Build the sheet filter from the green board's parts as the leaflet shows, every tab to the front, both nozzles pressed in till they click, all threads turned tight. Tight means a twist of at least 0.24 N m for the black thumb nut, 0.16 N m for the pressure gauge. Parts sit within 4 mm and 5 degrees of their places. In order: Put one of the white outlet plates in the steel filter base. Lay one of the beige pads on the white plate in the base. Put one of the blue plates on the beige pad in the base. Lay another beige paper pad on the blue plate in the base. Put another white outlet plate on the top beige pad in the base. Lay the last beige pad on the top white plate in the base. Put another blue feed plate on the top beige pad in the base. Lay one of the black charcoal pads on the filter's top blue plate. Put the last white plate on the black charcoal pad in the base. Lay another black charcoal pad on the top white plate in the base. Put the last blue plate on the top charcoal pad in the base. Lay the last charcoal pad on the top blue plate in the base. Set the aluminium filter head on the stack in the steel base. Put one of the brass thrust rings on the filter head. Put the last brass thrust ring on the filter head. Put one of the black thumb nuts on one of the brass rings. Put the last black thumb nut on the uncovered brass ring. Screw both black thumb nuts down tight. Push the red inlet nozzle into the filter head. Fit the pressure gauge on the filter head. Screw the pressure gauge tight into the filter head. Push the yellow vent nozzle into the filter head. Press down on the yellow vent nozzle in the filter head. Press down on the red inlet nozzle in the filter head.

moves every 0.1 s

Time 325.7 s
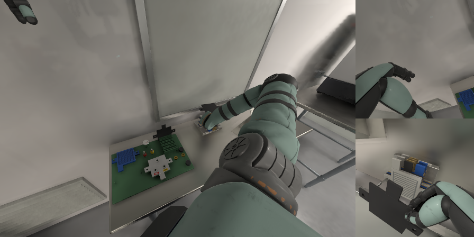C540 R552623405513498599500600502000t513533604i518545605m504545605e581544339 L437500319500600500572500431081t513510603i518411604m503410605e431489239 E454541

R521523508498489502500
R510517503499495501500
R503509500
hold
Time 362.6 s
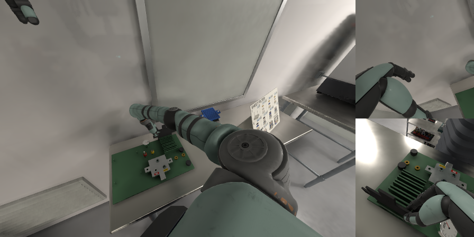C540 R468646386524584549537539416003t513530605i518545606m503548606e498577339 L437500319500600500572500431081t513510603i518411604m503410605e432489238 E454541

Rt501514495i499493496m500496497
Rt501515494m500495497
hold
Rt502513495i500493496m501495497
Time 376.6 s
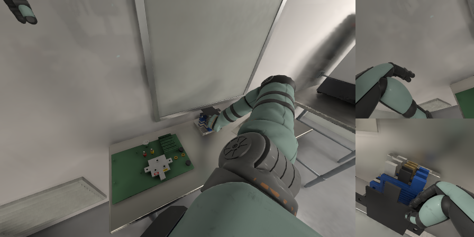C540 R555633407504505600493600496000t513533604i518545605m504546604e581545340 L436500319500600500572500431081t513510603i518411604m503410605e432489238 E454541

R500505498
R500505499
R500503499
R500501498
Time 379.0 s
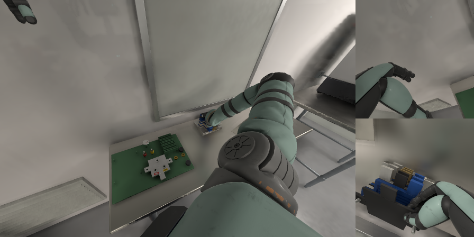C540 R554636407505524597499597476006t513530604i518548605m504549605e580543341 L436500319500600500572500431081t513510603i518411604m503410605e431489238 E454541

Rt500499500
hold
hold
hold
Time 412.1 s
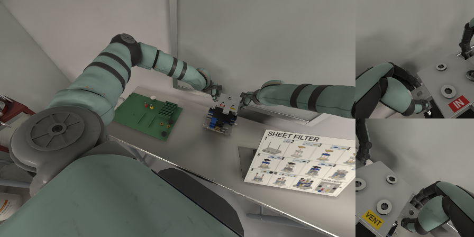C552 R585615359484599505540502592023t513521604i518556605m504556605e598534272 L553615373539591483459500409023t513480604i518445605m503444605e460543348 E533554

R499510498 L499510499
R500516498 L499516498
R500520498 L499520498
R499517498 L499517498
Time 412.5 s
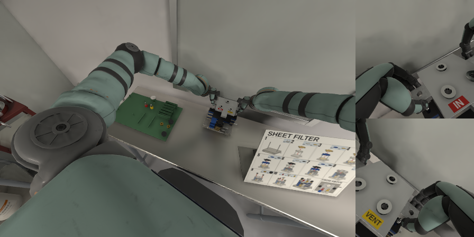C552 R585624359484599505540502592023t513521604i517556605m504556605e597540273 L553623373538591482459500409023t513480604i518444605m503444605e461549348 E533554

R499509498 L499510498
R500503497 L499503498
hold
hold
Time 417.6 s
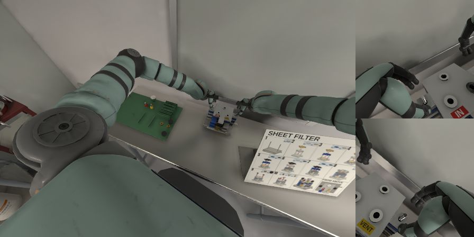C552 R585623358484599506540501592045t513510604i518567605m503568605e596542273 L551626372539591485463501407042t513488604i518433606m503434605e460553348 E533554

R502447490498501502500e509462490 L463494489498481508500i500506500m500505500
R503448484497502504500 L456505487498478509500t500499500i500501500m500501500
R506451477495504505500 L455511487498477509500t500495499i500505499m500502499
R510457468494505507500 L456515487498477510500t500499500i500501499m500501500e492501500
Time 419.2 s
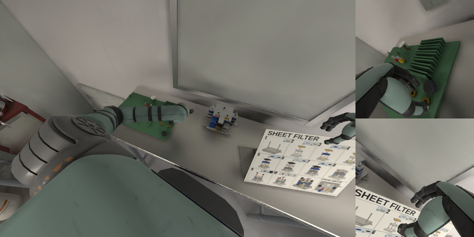C552 R617581296497600501553501585045t513510604i518567605m503568605e622508210 L490650358502600499565498424032t513483604i518438605m503438605e432597326 E533554

R508511484499501494500 L483514495500492504500e500524475
R503508495 L493508498501496502500e501511489
hold
L499500500
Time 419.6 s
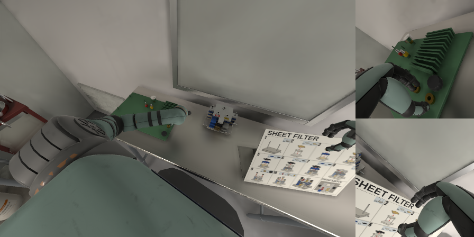C552 R618584293500600500553500585045t513510604i518567605m503568605e623511207 L487653357499600500569500428032t513483604i518438605m503438605e432604319 E533554

hold
hold
hold
L498505499e500503496
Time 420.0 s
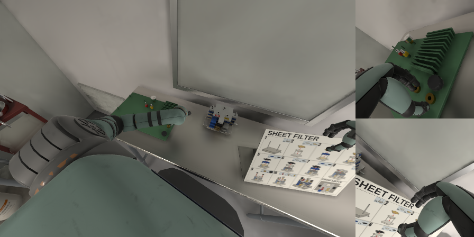C552 R618584293500600500553500585045t513510604i518567605m503568605e623511207 L487653357500600500569501428032t513483604i518438605m503438605e432604319 E533554

L497513501e500507491
L497519501500500499500e501508490
L496521500e501508491
L497515500e501507492
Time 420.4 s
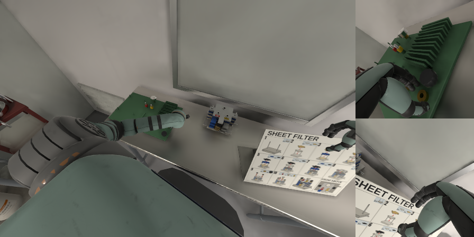C552 R618584293500600500553500585045t513510604i518567605m503568605e623511207 L485662358500600500569500428032t513483604i518438605m503438605e432607315 E533554

L499508499500501500500e502505494
L500503499e501503497
hold
hold
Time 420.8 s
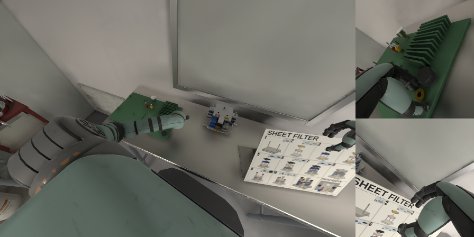C552 R619584293500600500553500585045t513510604i518567605m503568605e623511207 L486663358500600500569500427032t513483604i518438605m503438605e433609314 E533554

Lt500495500i500505500m500505500
L499501499
Li500506500
Lt500495500i500507500m500505500
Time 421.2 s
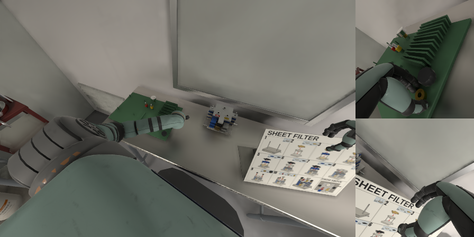C552 R619584293500600500553500585045t513510604i518567605m503568605e623511207 L485663358500600501569501427026t513479604i518439606m503443605e433609314 E533554

Lt500496500
Lt500496500i500508499m500505500
Lt500496500i500509499m500505500
Lt500496500i500510499m500505500
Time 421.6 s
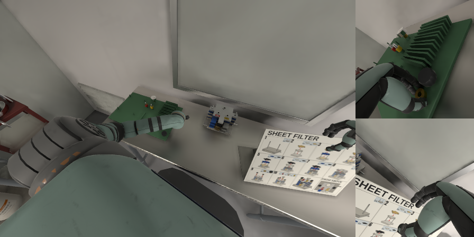C552 R619584293500600500553500585045t513510604i518567605m503568605e623511207 L485662358500600501569501428019t513476605i518441606m503448605e433609314 E533554

Lt500501500m500499500
Li500511499m500499500
Li500512498
Li500513499
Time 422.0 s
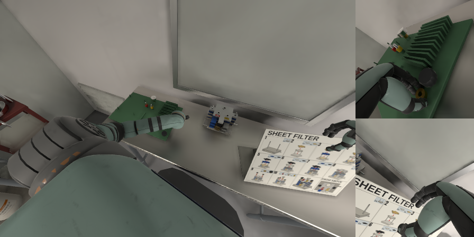C552 R619584293500600500553500585045t513510604i518567605m503568605e623511207 L485662358500600501569501428019t513477605i518442607m503447606e433609314 E533554

Li500514498
Li500515498
Lt500496499i499513496m500502499
Lt500491498i499515495m500504499
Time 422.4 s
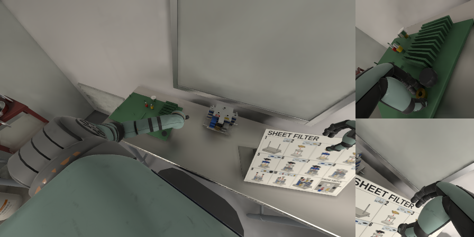C552 R619584293500600500553500585045t513510604i518567605m503568605e624511207 L485662358500600501569501428017t513476604i518445608m503448605e433609314 E533554

Lt500490498i499516495
Lt501491498m500503499
hold
hold
hold
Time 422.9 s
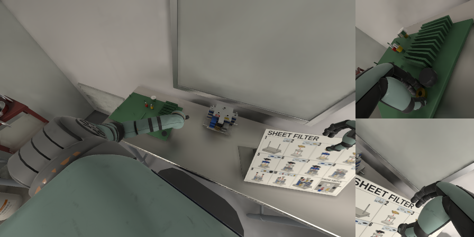C552 R619584293500600500553500585045t513510604i518567605m503568605e623511207 L485662358500600501569501428014t513474604i519446608m503449605e433609314 E533554

L502497498
L502489498e501505493
L503473499e506513483
L504459498500502500500m500501500e515520474
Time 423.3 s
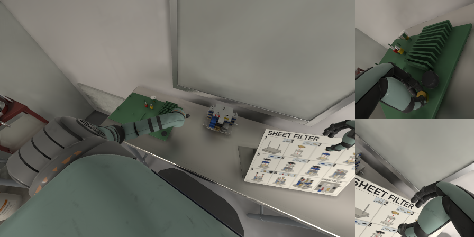C552 R619584293500600500553500585045t513510604i518567605m503568605e623511207 L486657358500600500569500427009t512473604i518453606m503451604e434612310 E533554

L509453498500504500500t501492498e527522473
L515452499500506500500e539519477
L521457499501509501500e544513483
L527463500501511501500e544507489
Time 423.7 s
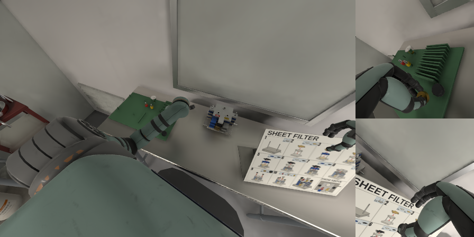C552 R619584293500600500553500585045t513510604i518567605m503568605e623511207 L493637358501600500561499421009t512474604i518453606m503452604e449620300 E533554

L534467500501514501500e540500499
L540469500500516500500e534494509
L543472499500518500500
L545477499501519500500
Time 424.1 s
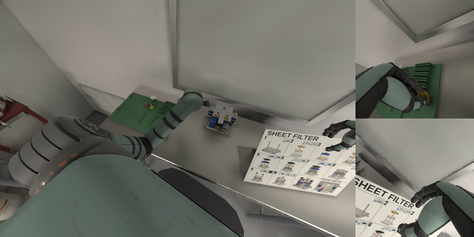C552 R618584293500600500553500585045t513510604i518567605m503568605e623511207 L509625358500600499541499409008t512474604i518453606m503452604e464618302 E533554

L547480499501520500500
L548483500500521499500e515481529
L549487500500521499500e512477533
L549490500500521499500e512474533
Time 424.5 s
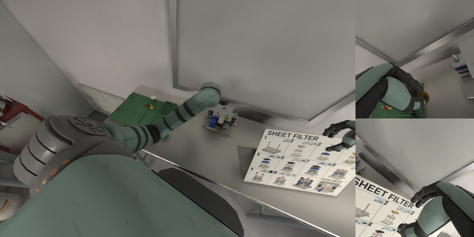C552 R618584293500600500553500585045t513510604i518567605m503568605e623511207 L532618358499600500511500401008t512474604i518453606m503452604e472610314 E533554

L549492500500521499500e513471531
L550494500499521499500e515469527
L550496500499521498500t503491498i499506498
L550498500500522498500
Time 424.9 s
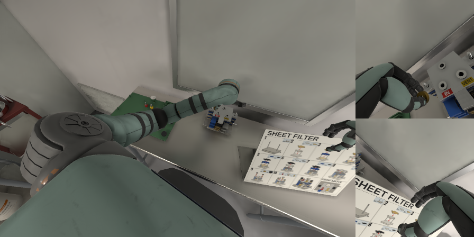C552 R618584293500600500553500585045t513510604i518567605m503568605e623511207 L554616358498600500480500402008t512474604i518453606m503452604e480597325 E533554

L550502500500522498500
L549505499499521498500
L547510500500520498500e526473504
L544515500500519498500e527476499
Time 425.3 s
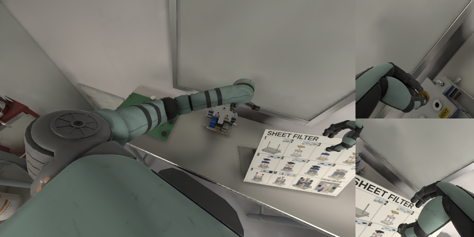C552 R618584293500600500553500585045t513510604i518567605m503568605e623511207 L577619358498600500450499414008t512473605i518453606m503452604e492585328 E533554

L529515501500513498500e520487495
L513513500500507498500e510496495
L503507500
hold
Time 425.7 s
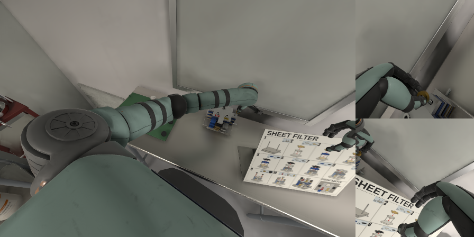C552 R618584293500600500553500585045t513510604i518567605m503568605e622511207 L585625358499600500439500421008t512473605i518453606m503452604e497581326 E533554

hold
hold
hold
hold
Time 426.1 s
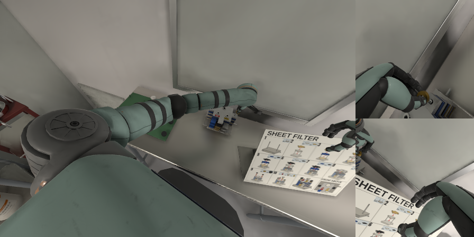C552 R618584293500600500553500585045t513510604i518567605m503568605e623511207 L585625359500600500439500421008t512473605i518453606m503452604e497582326 E533554

L498499500
hold
hold
L498499500
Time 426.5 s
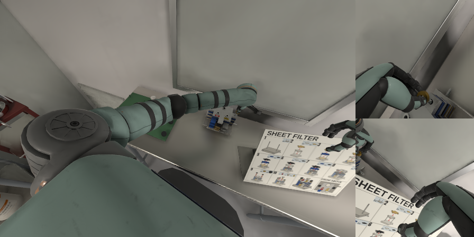C552 R618584293500600500553500585045t513510604i518567605m503568605e622511207 L585625359500600500439500421008t512473605i518453606m503452604e497582326 E533554

hold
hold
L499498499500502501500t501492497
L499498499500504502500
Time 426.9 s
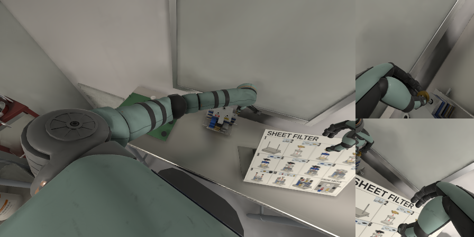C552 R618584293500600500553500585045t513510604i518567605m503568605e623511207 L585625359499600500438500422008t512473605i518453606m503452604e497581326 E533554

L499498500499507504500
L499498500499509506500
L499498500500511507500
L499499500500513508500
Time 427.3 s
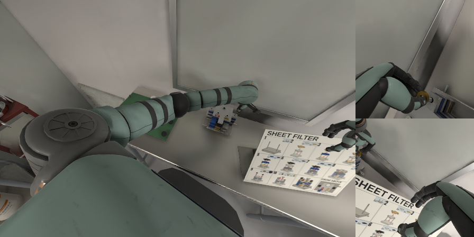C552 R618584293500600500553500585045t513510604i518567605m503568605e623511207 L585626359490600500428493430009t512473604i518453606m503452604e500579326 E533554

L500499500499514508500
L500499499499514508500
L499498499499513508500
L499498499499511507500
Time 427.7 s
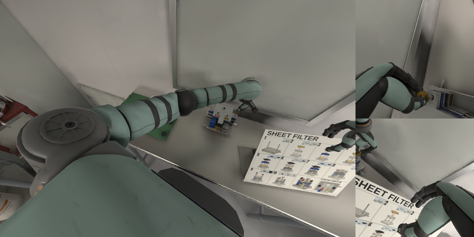C552 R618584293500600500553500585045t513510604i518567605m503568605e623511207 L586626359478598502417482447009t512473604i518453606m503452604e505574324 E533554

L498499500500508505500
L498498499500506503500
L498498499
hold
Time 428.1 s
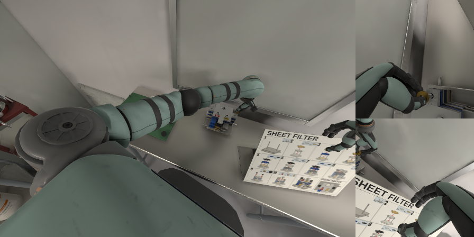C552 R618584293500600500553500585045t513510604i518567605m503568605e622511207 L585626359473596504414477455009t512473604i518453606m503452604e508571322 E533554

hold
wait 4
L497498499
hold
hold
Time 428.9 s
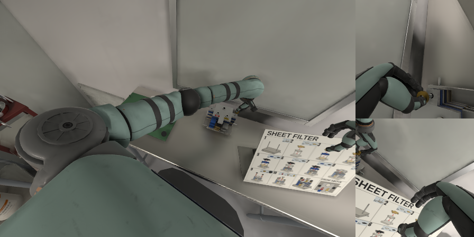C552 R618584293500600500553500585045t513510604i518567605m503568605e623511207 L585626359473596504414478455009t512473604i518453606m503452604e508571322 E533554

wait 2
L498499499
L498501499
L498502499
L498502499
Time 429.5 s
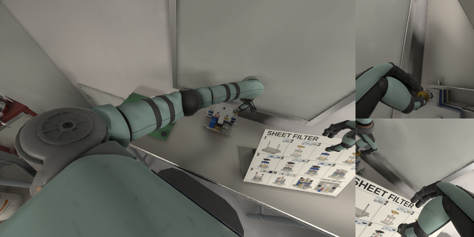C552 R618584293500600500553500585045t513510604i518567605m503568605e623511207 L585627359473596504414478455009t512473604i518453606m503452604e508572322 E533554

L498502499
L498502499
L498502499
L498501499
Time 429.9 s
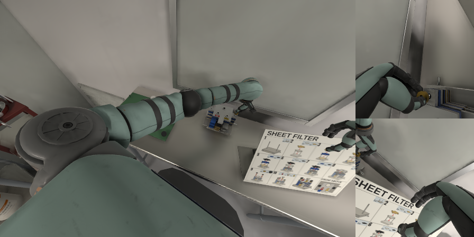C552 R618584293500600500553500585045t513510604i518567605m503568605e623511207 L585629359473596504414478455009t512473604i518453606m503452604e508572321 E533554

L498500499
hold
hold
hold
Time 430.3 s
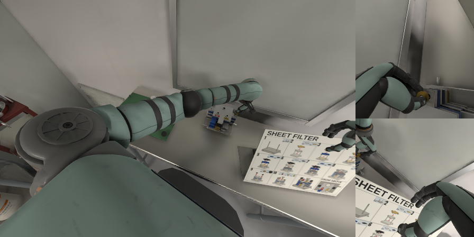C552 R618584293500600500553500585045t513510604i518567605m503568605e622511207 L586629359473596504414478455008t511473604i518453606m503452604e509572321 E533554

L497500499
L497502499t502493498i500505498
Lt501498500i500502500
Lt500501500i500499500m500499500
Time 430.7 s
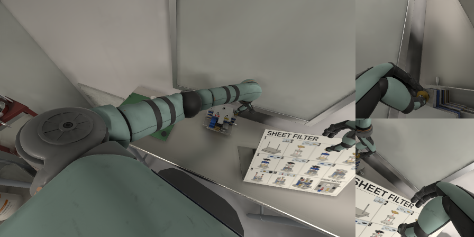C552 R618584293500600500553500585045t513510604i518567605m503568605e622511207 L585630359473596504414478455009t511473604i518452606m503452604e509572321 E533554

Lt500502500m500498500
Lt500503500i500498499m500497500
Lt500503500m500497500
Lt500506500i500493499m500494500
